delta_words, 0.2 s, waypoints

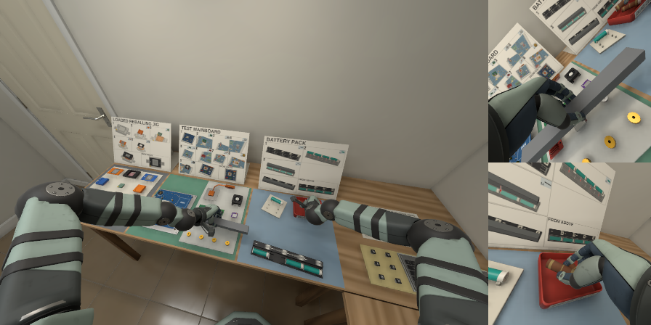R 287 677 446, -21 89 40, 77 -10 63, 6, tips 12 25 104, 13 50 105, 6 38 53, -8 36 47. L -116 658 352, 19 98 0, -34 6 -94, 24, tips 13 -17 104, 18 -54 106, 4 -54 105, -11 -53 103. Base. Camera 745, 0 67 74, 100 0 0

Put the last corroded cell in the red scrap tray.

R right 12 down 28 away 18 cw 2 tipright 1 close 6t502517494i503483493m500500500r500500500 L right 0 close 15t502466486i499518494m500509496r501505498 B500500500
